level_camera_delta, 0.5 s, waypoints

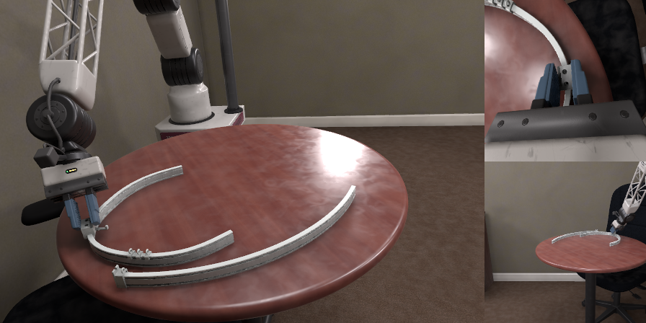R -310 313 479, 25 77 -58, -92 0 -39, 19. Camera 1134, -4 43 90, 100 10 0

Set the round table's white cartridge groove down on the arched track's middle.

R499502501495500498532
